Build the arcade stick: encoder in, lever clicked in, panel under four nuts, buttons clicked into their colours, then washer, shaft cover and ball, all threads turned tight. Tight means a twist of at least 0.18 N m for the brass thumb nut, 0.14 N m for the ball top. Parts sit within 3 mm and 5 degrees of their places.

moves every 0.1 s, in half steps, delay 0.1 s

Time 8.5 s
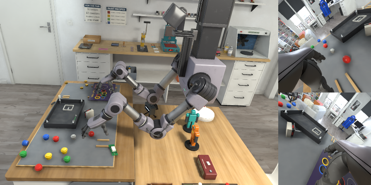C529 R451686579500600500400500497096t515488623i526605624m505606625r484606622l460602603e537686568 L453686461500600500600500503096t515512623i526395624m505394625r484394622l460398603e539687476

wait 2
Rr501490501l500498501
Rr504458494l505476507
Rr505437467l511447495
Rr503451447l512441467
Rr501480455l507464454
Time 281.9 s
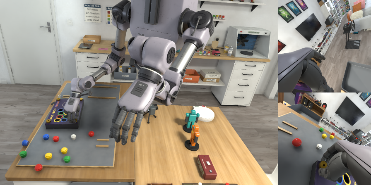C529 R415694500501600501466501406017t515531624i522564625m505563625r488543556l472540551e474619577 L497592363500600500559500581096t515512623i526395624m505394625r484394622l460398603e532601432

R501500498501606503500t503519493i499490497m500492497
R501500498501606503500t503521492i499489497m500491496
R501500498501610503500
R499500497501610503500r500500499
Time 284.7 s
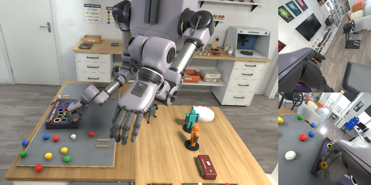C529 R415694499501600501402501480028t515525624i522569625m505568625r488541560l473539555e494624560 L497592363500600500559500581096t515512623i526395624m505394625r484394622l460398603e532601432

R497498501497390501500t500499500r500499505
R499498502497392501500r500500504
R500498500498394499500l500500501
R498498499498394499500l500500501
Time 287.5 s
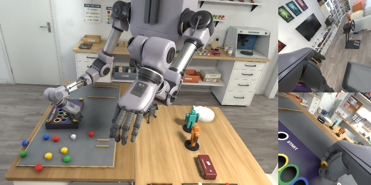C529 R414694499500600500597500525016t515532623i522563624m505563624r489540563l473538557e451620535 L497592363500600500559500581096t515512623i526395624m505394625r484394622l460398603e532601432

R502500501500572500500t504532485i499483494m500483492l500500498
R502500501500600500500t503529487i499486495m500485493r500500497l500500498
R502500501500608500500t503524490i499489496m500488495l500501498
R503500499498610499500t502520493i499491497m500490496r500501497l500501498
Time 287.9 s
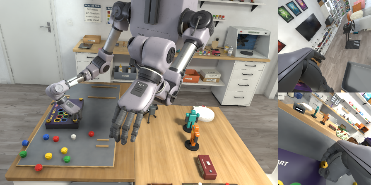C529 R414695500499600501592501461016t515531624i522563625m505563624r489540559l473538554e449620553 L497592363500600500559500581096t515512623i526395624m505394625r484394622l460398603e532601432

R503498499498612499500t502517494i499492498m500491497l500501498
R503498499497612501500t502516495i499493498r500501498l500501498
R501500498497608501500i500494498m500492497r500501499
R500500500497610501500t502515495r500501499l500501499
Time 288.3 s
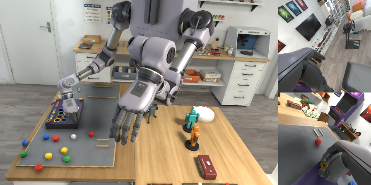C529 R415694500500600501534501406017t514531624i522563625m505563625r488542556l472539551e457617574 L497592363500600500559500581096t515512623i526395624m505394625r484394622l460398603e532601432

R500500500497610501500t502517495i500493498m500491497r500501499
R501500498499608502500t503521493i499490497m500489496
R501500498499604502500t503526490i499488496m500487494
R500500500501604504500m500486494
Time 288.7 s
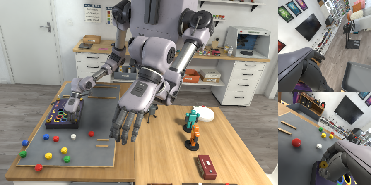C529 R415695499502600500455501411017t515531624i522563625m505563625r488543556l472540551e477620576 L497592363500600500559500581096t515512623i526395624m505394625r484394622l460398603e532601432

R500500500501604503500t503525490m500487494
R500498500501604503500t503524491
R498498499501606503500t503523492i499490497m500488495
R498500499503608503500t502522492
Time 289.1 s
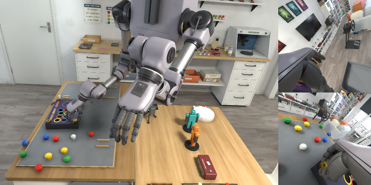C529 R415694499501600499409501458017t515531624i522563625m505563625r488543556l472540551e490623567 L497591363500600500559500581096t515512623i526395624m505394625r484394622l460398603e532601432

R498500499503612503500t502520493i499491497m500489495
R498498499502608501500t502518494i499492498m500490496
R500498500500610500500t502517495
R499500502502610501500i499493498m500491497
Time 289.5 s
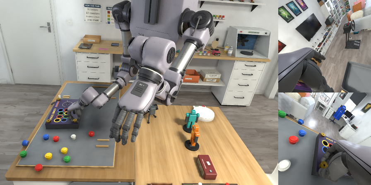C529 R415694499501600499408501538017t515531624i522563625m505563625r488543556l472540551e493625549 L497591363500600500559500581096t515512623i526395624m505394625r484394622l460398603e532601432

R500500500502608501500t502516495
R500500500501608498500t501515495i500494498m500492497
R499500502501608498500t501514496
R499498502503586499500
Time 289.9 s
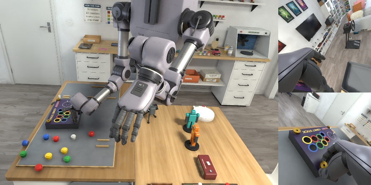C529 R414695499499600499475501597017t515531624i522563625m505563625r488543556l472540551e478625529 L497591363500600500559500581096t515512623i526395624m505394625r484394622l460398603e532601432

R500498500501544498500t502516495m500491496
R502498501501514498500
hold
hold
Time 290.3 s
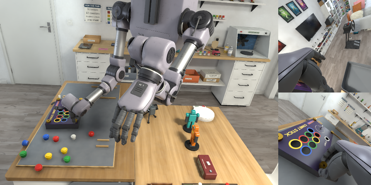C529 R414694499500600500496500600018t515530624i522563625m505563625r488543556l472540551e473624526 L497592363500600500559500581096t515512623i526395624m505394625r484394622l460398603e532601432

Rt501509497i500496499m500495498
R500500500498490499500t500501500i500499500m500499500
R500500500498452499500t500499500i500501500m500501500
R502500501500412500500
R504500499500394500500t499500500i500501500m500501500
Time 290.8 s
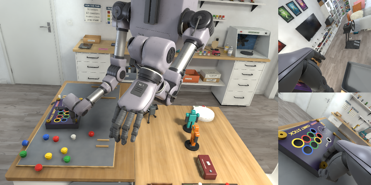C529 R414694499500600500472500596021t516528624i522564625m505564625r488543556l472540551e480625530 L497591363500600500559500581096t515512623i526395624m505394625r484394622l460398603e532601432

R502500501499388502500t500499500i500501500m500501500
R500500500499390502500t500496500i500503500m500504500
R502500501499390502500
R500500500497388501500m500503500r500499503l500499502
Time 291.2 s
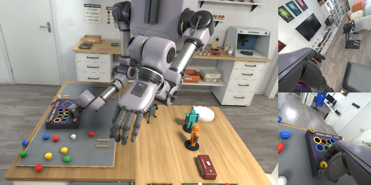C529 R415694499501600500416500555024t515527624i522566625m505566625r488543556l472540551e491626542 L497592363500600500559500581096t515512623i526395624m505394625r484394622l460398603e532601432

R500500500497388501500r500498506l500499504
R499498502497388501500r500497506l501498505
R501498503497388501500i500501500r500499506l500499505
R499498502497394501500r500500504l500499504
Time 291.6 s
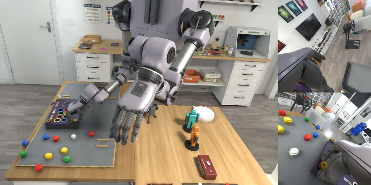C529 R415695499501600501403501475029t515525624i522569625m505569625r489540561l473538555e493624561 L497592363500600500559500581096t515512623i526395624m505394625r484394622l460398603e532601432

R498496499497400501500r500500503l500500503
R498496499498396499500
R497498501498394499500r500500501
R498498499498392499500
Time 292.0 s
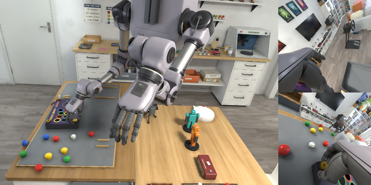C529 R415695500500600501447501415029t515525624i522569625m505569625r489540565l473538559e481621575 L497592363500600500559500581096t515512623i526395624m505394625r484394622l460398603e532601432

R500498500498390499500
R498496499499388497500
R498496499499388497500
R497496497499388497500
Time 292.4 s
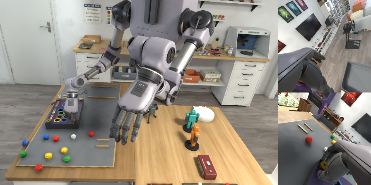C529 R415695500499600501525501403029t515525624i522569625m505569625r489540566l473538559e460618576 L497592363500600500559500581096t515512623i526395624m505394625r484394622l460398603e532601432

R499498497499390497500
R499498497501390498500
R498498499501390498500
R499498497501388498500
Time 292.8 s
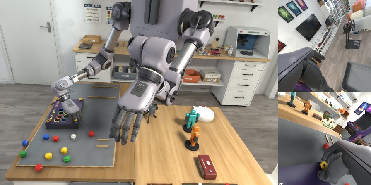C529 R415695500499600500588501452029t515525624i522569625m505569625r489540566l473538559e450619557 L497592363500600500559500581096t515512623i526395624m505394625r484394622l460398603e532601432

R499498497503390499500
R501498496503422499500
hold
R499500502502492501500
